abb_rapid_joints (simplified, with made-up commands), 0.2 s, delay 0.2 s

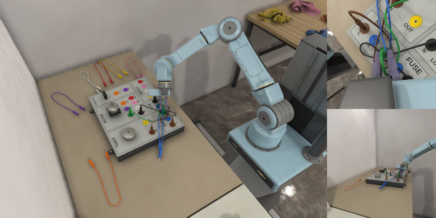R joints 91 52 57 100 -19 66 -120, 424 -320 77, 33 57 -75, 86 -50 0, 11. Torso joints 428. Base. Camera 795 353 918, -32 -59 -74, -87 49 -2
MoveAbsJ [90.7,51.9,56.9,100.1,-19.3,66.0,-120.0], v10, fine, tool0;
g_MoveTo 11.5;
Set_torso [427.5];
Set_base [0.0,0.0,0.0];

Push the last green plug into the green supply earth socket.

MoveAbsJ [91.1,50.5,57.8,99.3,-19.2,68.4,-120.3], v30, fine, tool0;
g_MoveTo 0.2;
Set_base [0.0,0.1,0.0];
